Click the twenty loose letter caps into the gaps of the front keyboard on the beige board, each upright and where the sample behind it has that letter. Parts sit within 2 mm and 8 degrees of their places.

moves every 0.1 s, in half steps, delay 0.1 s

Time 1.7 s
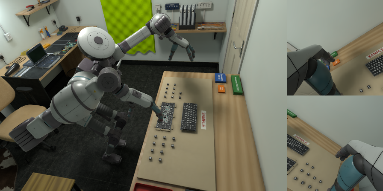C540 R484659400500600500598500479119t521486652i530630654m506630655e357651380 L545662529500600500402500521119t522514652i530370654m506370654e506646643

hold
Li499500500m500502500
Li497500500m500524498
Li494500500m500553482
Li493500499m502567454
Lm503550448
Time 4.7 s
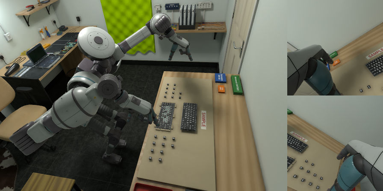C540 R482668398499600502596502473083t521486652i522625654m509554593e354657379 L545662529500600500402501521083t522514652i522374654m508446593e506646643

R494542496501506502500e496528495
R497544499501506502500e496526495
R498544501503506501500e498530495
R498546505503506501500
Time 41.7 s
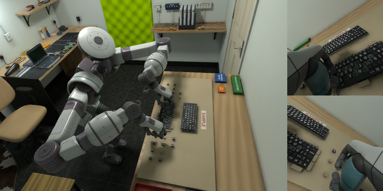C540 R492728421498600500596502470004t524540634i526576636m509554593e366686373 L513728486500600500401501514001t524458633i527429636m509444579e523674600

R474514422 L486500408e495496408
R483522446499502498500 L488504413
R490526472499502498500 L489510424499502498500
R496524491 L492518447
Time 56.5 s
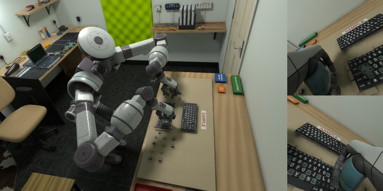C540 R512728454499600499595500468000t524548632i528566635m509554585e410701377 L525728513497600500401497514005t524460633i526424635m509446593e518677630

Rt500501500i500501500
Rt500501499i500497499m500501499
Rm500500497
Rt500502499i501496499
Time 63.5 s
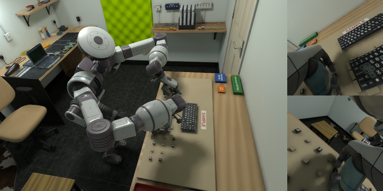C540 R498737436500600499400500502004t524540633i527576635m509554593e432668386 L525729513497600500401497514005t524460633i526424635m509446593e517677632

hold
Rt500504500i501495500
Rt500500499i500498499
Rt501502497i501496497m500500497
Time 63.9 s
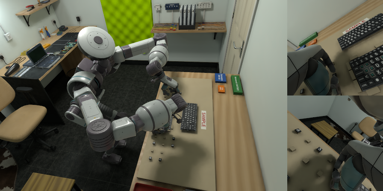C540 R498737436500600499400500502000t524544634i527573637m509554593e432668386 L525728513497600500401497514005t524460633i526424635m509446593e517677632

Rt501503497m500499496
Rt501505498i501495498
Rm500500496
Rm500500496
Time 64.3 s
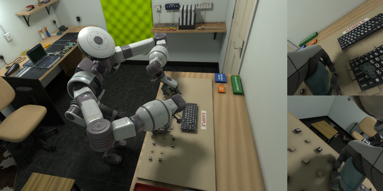C540 R498737436500600499400500502000t524543633i527572636m509553589e432668386 L525729513497600500401497514005t524460633i526424635m509446593e517677632

Rt500505498m500500496
Rm500500496
hold
Rm500500496
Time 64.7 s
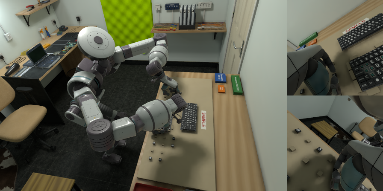C540 R498737436500600499400500502000t524543634i527572636m509554584e432668386 L525729513497600500401497514005t524460633i526424635m509446593e517677632

hold
R500498500500510500500 L501500502
R503494501500524500500i501495497m500501498 L503500507
R503486501501536502500e487494495 L504498514
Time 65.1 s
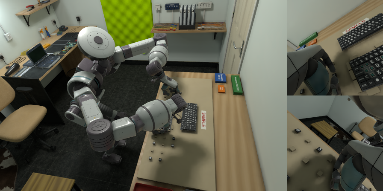C540 R498737436500600499400500506000t524543634i527572636m509553581e432668385 L525729514497600500401497514005t524460633i526424635m509446593e517677632

R504476505503540501500 L506498519
R503470507502542499500m500502499 L509498526
R504470509500542500500 L512500532499500498500
R505474511500542500500 L513500534
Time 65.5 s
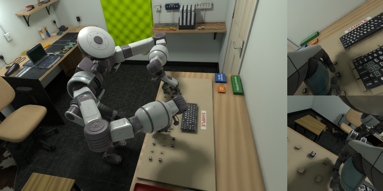C540 R499732437500600499406500534000t524543634i527572636m509555579e429667384 L527728518498600500401498514005t524460633i526424635m509446593e515678638

R508480514502540499500e485490496 L513500536
R508488514502540499500 L513500536
R509494516502540499500 L512500536e483500540
R510498518502540499500 L513500536499500498500e480492535
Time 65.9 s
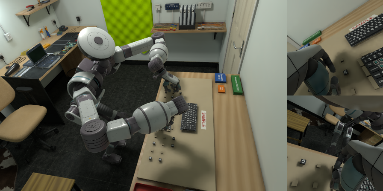C540 R501728440499600499419500559001t524543634i527572636m509556578e426666383 L530728525498600499401498514005t524460633i526424635m509446593e512679646

R508500518502540499500 L513500536e480496535
R509502520502542499500 L512502536
R511500521502542499500 L512500536
R510502522502540499500 L513504534
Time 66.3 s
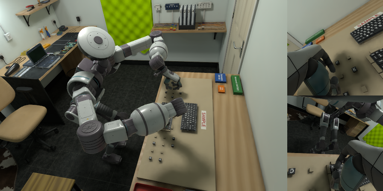C540 R502728443500600499436500577001t524543634i527572636m509556578e423666382 L532728531499600499401499514005t524460633i526424635m509446593e509679651

R510500524502540499500 L512508532501500497500
R510502524502540499500 L510514528
R510500524502540499500e480498494 L508518523
R510502524502540499500 L506520515
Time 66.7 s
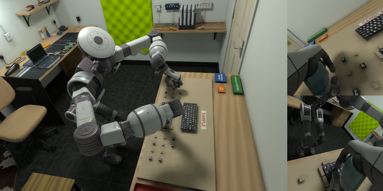C540 R505728448499600500461500592001t524543634i527572636m509556578e419667380 L534730538500600500401500514005t524460633i526424635m509446593e506680658

R511500526501542497500 L503516507
R511500526501542497500 L501510502
R511498526501540497500 L500506500
R511500526502540499500e481494495 L500504500
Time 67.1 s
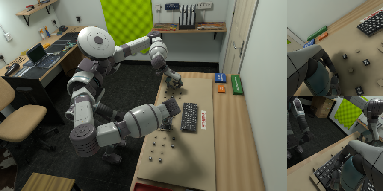C540 R507728453499600500488500599001t524543634i527572636m509556578e415667379 L535733540500600500401500514005t524460633i526424635m509446593e505682660

R512500527502540499500e481492495 L500504500
R512502527499540498500e481492495
R511500526499542498500e481494495
R509500526501542497500e481498495
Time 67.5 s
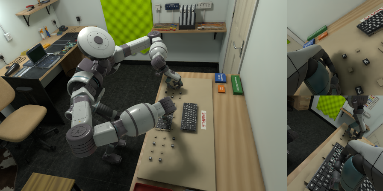C540 R510728459499600500520501598001t524543634i527572636m509556578e411665378 L535734540500600500401500514005t524460633i526424635m509446593e505683660

R509500526501540497500e484510494
R511502526501540497500
R510502524499540498500
R509502525499540498500e491510495
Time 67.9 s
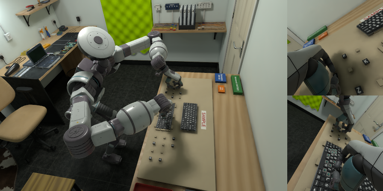C540 R512728464499600500547500588001t524543634i527572636m509556578e409666378 L535733540500600500401500514005t524460633i526424635m509446593e504682660

R508500523499540498500
R509500520501542497500
R509498520501542497500
R507500521500540500500e507502501
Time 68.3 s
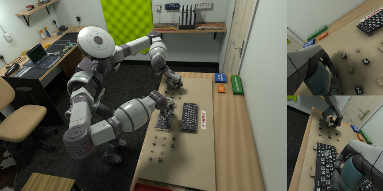C540 R514728468499600500568500574001t524543634i527572636m509556578e409666377 L535734540500600500401500514005t524460633i526424635m509446593e504682660

R507502521500540500500e512506501
R507502516499540498500e512500503
R506500515499540498500e513488505
R504500514499542498500e519486509
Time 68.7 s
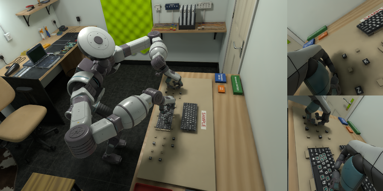C540 R515728472499600500585500552001t524543634i527572636m509556578e411666378 L535734540500600500401500514005t524460633i526424635m509446593e504682660

R504502514500542500500e525484511
R503504512499540498500
R504508509499540498500
R501512508498540501500
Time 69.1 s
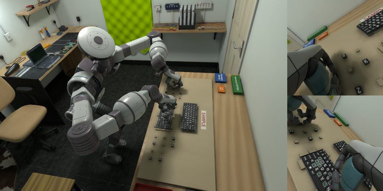C540 R516729474500600500597500522001t524543634i527572636m509556578e417663380 L535734540500600500401500514005t524460633i526424635m509446593e505682660

R500514504498542501500
R499514503498542501500
R499512503500540500500e536488517
R498510501500540500500e537484519
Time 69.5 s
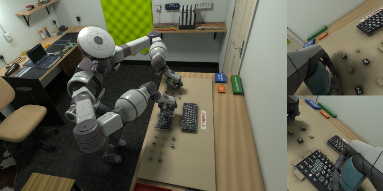C540 R516731475499600500600501497001t524543634i527572636m509556578e422663382 L535734540500600500401500514005t524460633i526424635m509446593e505682660

R498508501498540501500e539482520
R498506501498532501500
hold
hold
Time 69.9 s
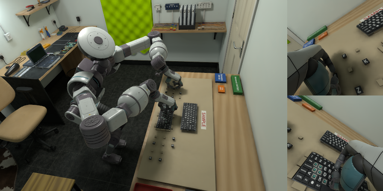C540 R516733475500600500595500469001t524543634i527572636m509556578e429660386 L535734540500600500401500514005t524460633i526424635m509446593e505683660

R500500500498500501500
R500500500
hold
R498502496
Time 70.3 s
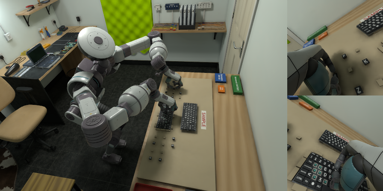C540 R516733475499600500595500469001t524543634i527572636m509556578e430660386 L535734540500600500401500514005t524460633i526424635m509446593e505683660

R497504493
R496508495
R497508499
R500508500
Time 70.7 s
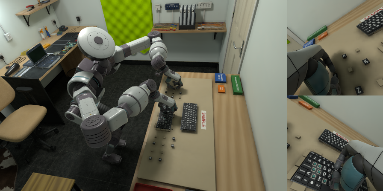C540 R515734474499600500595501469001t524543634i527572636m509556578e429660386 L535734540500600500401500514005t524460633i526424635m509446593e505683660

R502506499
hold
hold
hold
